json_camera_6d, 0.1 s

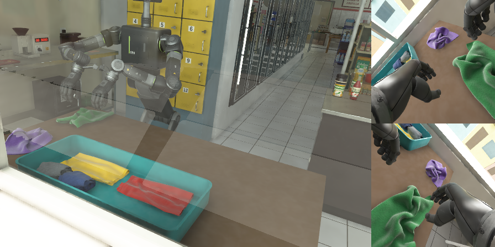R -606 -137 1609, -9 92 38, -33 34 -88, 39, tips 15 20 124, 21 74 125, 4 74 125, -13 74 122, -28 76 109. L -441 -93 1541, -9 92 38, 57 -27 78, 39, tips 15 -20 124, 21 -74 126, 4 -74 125, -13 -75 122, -27 -77 109. Base. Camera 1463, 9 -92 -38
{"right": {"position": [-0.606, -0.137, 1.609], "rotation": [0.940, 0.203, -0.273, -0.328, 0.336, -0.883], "gripper": 0.039, "thumb": [0.015, 0.020, 0.124], "index": [0.021, 0.074, 0.125], "middle": [0.004, 0.074, 0.125], "ring": [-0.013, 0.074, 0.122], "little": [-0.028, 0.076, 0.109]}, "left": {"position": [-0.441, -0.093, 1.541], "rotation": [-0.818, -0.286, 0.499, 0.569, -0.270, 0.777], "gripper": 0.039, "thumb": [0.015, -0.020, 0.124], "index": [0.021, -0.074, 0.126], "middle": [0.004, -0.074, 0.125], "ring": [-0.013, -0.075, 0.122], "little": [-0.027, -0.077, 0.109]}, "base": [0.000, 0.000, 0.000]}

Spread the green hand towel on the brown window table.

{"right": {"position": [-0.602, -0.148, 1.646], "rotation": [0.944, 0.194, -0.268, -0.320, 0.334, -0.887], "gripper": 0.039, "thumb": [0.015, 0.019, 0.124], "index": [0.021, 0.074, 0.125], "middle": [0.004, 0.074, 0.125], "ring": [-0.013, 0.074, 0.122], "little": [-0.028, 0.076, 0.109]}, "left": {"position": [-0.435, -0.105, 1.583], "rotation": [-0.818, -0.289, 0.498, 0.568, -0.263, 0.780], "gripper": 0.039, "thumb": [0.015, -0.020, 0.124], "index": [0.021, -0.074, 0.126], "middle": [0.004, -0.074, 0.125], "ring": [-0.013, -0.075, 0.121], "little": [-0.027, -0.077, 0.109]}, "base": [0.000, 0.000, 0.000]}
